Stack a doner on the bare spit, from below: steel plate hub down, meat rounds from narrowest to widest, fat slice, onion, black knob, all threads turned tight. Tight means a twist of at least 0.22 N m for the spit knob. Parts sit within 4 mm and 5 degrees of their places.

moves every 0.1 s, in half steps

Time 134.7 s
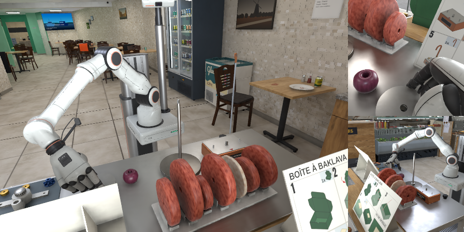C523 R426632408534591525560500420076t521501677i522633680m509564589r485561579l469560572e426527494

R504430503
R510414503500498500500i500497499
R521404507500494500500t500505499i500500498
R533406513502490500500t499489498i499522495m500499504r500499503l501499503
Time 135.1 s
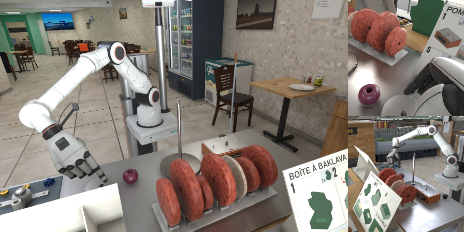C523 R428615408534591525561499421050t522519678i522617683m509564589r485561579l469560572e430521499

R527440510502492500500t499494498i499521495m500498517r500496515l501496513
Rt499501499i499511497
R502500502t500506500i500498499r500499509
Rt500506500i500495500
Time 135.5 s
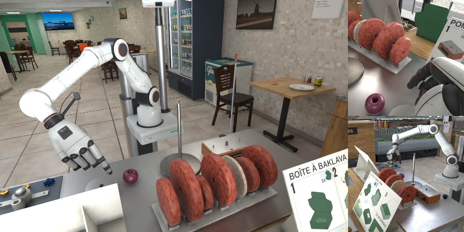C523 R431608410532591527564500423062t521516676i521635678m509562605r486557593l470555584e432519501

R502498502500500500500t500504500i500495500
Ri500495500
Rt500502500i500495500
Rt500502500i500495500
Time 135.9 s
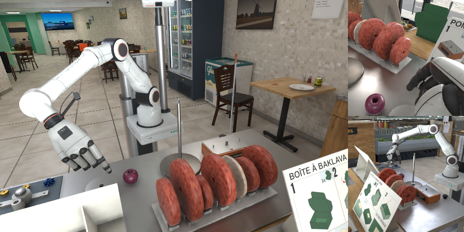C523 R431608410532591527564500423053t521521676i521628678m509562606r486557594l470555585e432519501

Rt500502500i500495500
Rt500502500i500495500
Rt500502500i500495500
Rt500502500i500495500
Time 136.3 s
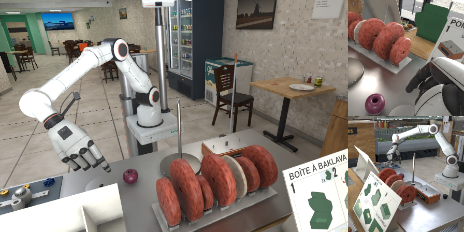C523 R431608410532591527564500423048t521523676i521621678m509562606r486557594l470555585e432519501

Rt500502500i500495500
Rt500502500i500495500
Rt500503500i500495500
Ri500495500
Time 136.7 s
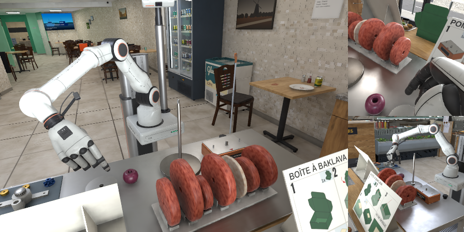C523 R431608410532591527564500423042t521525676i521615678m509562606r486557594l470555585e432519501

Rt500503500i500495500
Rt500503500i500495500
Rt500503500i500495500
Rt500503500i500495500
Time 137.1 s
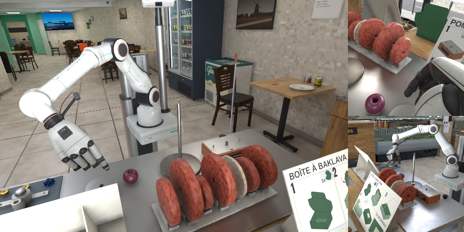C523 R431608410532591527564500423035t521529676i521608678m509562606r486557594l470555585e432519501

Rt500504500i500495500
Rt500504500i500495500
Rt500504500i500495500
Rt500503500i500495500
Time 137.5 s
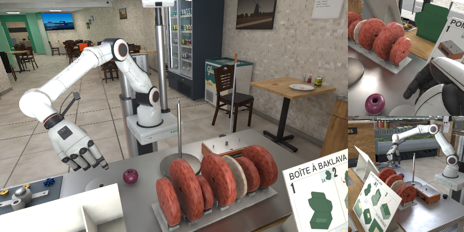C523 R431608410532591527564500423028t521533676i521602678m509562605r486557594l470555585e432519501

Rt500503500i500495500
Rt500503500i500495500
Rt500504500i500495500
Rt500504500i500495500
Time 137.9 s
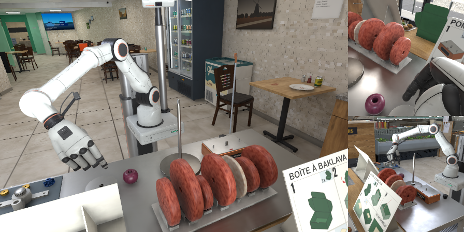C523 R431608410532591527564500423021t521537677i522596678m509562605r486557594l470555585e432519501

Rt500504500i500495500
Rt500504500i500495500
Rt500504500i500494500
Rt500504500i500494500
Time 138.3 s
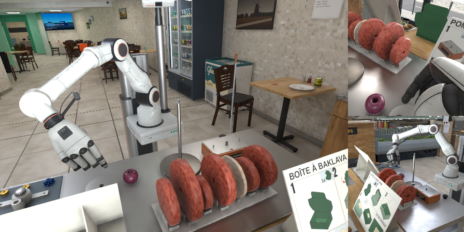C523 R431608410532591527564500423013t522542677i522590678m509562605r486557594l470555585e432519501

Rt500504500i500494500
Rt500504500i501494500
Rt500504500i501494500
Rt500504500i501494500
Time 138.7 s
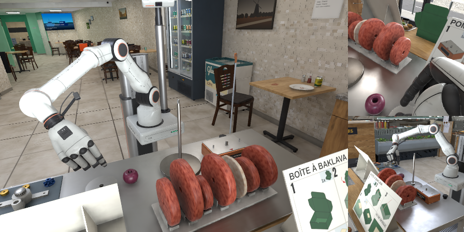C523 R431608410532591527564500423004t522547677i523582679m509562606r486557594l470555585e432519501

Rt499504500i500494500
Rt499504500i500494500
Rt500504500i501495500
Ri500498499
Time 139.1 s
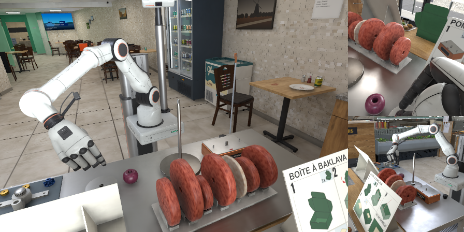C523 R431608410532591527564500423000t521552677i523576679m509562606r486557594l470555585e432519501

Rt500490503i499515503m499500511r500500503
Rt500470504i500540504m498509537r499499527l502496514
Rt500448501i502560501m497546563r496529566l500507547
Rt501451497i505550497m497579555r493575571l494548566
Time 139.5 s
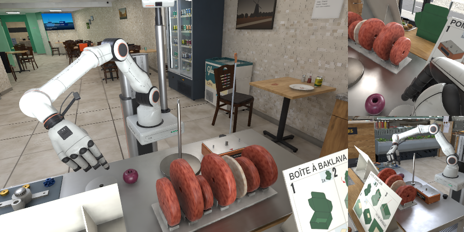C523 R431608410532591527564500423049t521522681i524609683m507575650r485559631l471551607e432519501

Rt500464495i505536494m499573528r498579544l486588543
Rt500481496i504520496r501551510l489575511
Ri503514497m501513500r502520498l498537493
Ri501510497r500514498l502513494
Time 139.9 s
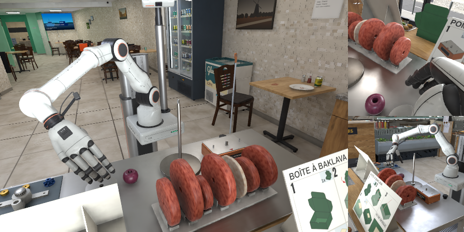C523 R431608410532591527564500423136t521485675i529644679m506648678r482640674l459640650e432519501

Rl501507496
hold
R499510494494504501500
R495526481488508502500
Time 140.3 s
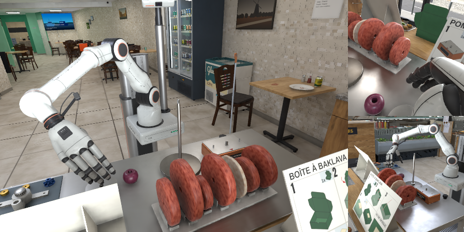C523 R431609409532591525563499423136t521484675i529648677m506649678r482649673l461645647e432519501

R493542481490508501500
R495548489494506501500
R500536498
R502514502
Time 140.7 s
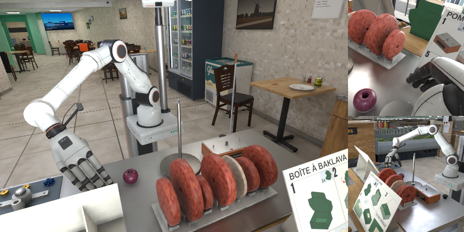C523 R430618405533592520560496420136t521484675i529649677m506649678r482649673l461645647e431521500

R502500502498500500500
hold
hold
hold
hold
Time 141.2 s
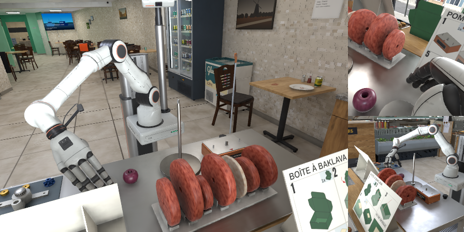C523 R430618405533592519560495420136t521484675i529649677m506649678r482649673l461645647e431521500

R498518502498500500500
R495538503
R497554504
R502554502
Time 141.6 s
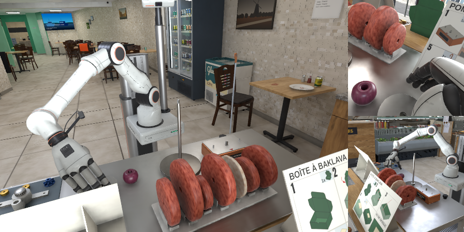C523 R429627405533592518560494420136t521484675i529649677m506649678r482649673l461645647e429523498

R502546502
R502532502498500502500
R500516502
hold
